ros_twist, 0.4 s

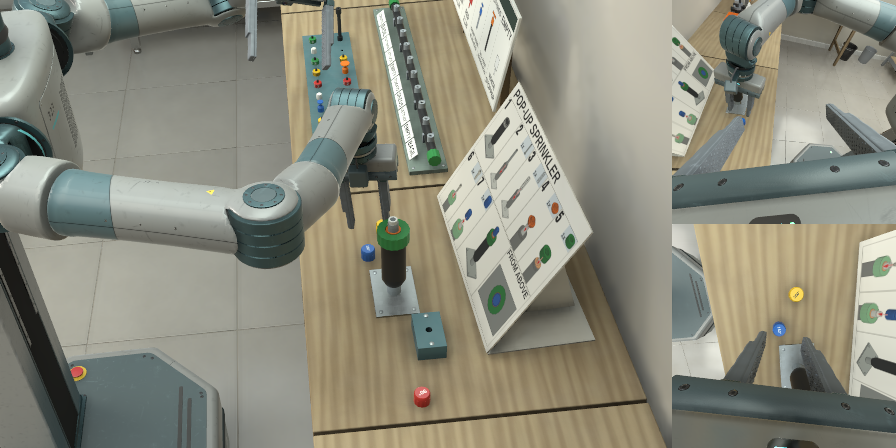R 651 -86 97, 8 3 -100, 97 -21 7, 54. L 537 94 351, -11 -81 -58, -95 -9 31, 128. Camera 522 -1356 1258, 4 74 -67, 99 -10 -5

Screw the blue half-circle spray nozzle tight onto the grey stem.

right_twist: {linear: {x: -0.002, y: 0.004, z: -0.069}, angular: {x: -0.03, y: 0.12, z: 0.13}}
right_gripper: {position: 0.054}
left_twist: {linear: {x: 0.000, y: 0.001, z: 0.000}, angular: {x: 0.00, y: 0.00, z: 0.00}}
left_gripper: {position: 0.128}
